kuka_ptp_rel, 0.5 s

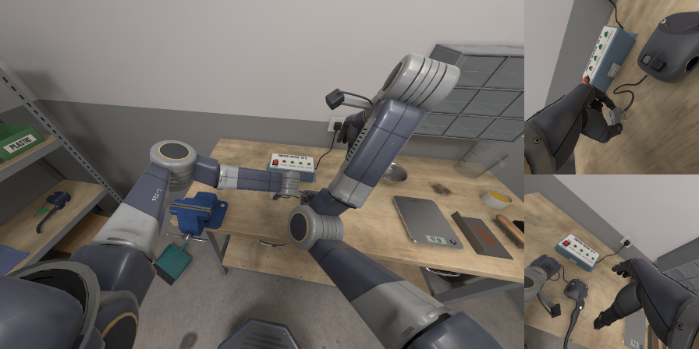R joints -29 73 26 94 -36 -117 -19, 550 -146 340, 0 0 -100, 100 0 0, 96, tips 15 -12 123, 21 106 124, 4 106 125, -13 107 122, -28 104 102. L joints 7 85 -110 73 46 -69 68, 599 35 59, 6 34 -94, -99 17 0, 15, tips 17 -24 124, 20 -64 126, 6 -45 63, -10 -43 56, -22 -42 51. Torso joints 649. Camera 127 14 634, 70 12 -70, 17 -99 0

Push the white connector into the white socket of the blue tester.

R: PTP_REL {A1 -0.07, A2 -0.32, A3 0.13, A4 0.17, A5 0.10, A6 0.18, A7 0.00}
L: PTP_REL {A1 4.18, A2 0.20, A3 -2.83, A4 -5.66, A5 8.42, A6 29.99, A7 -35.59}
L: GRIP(0.1)
SET_torso({t1 1.9})
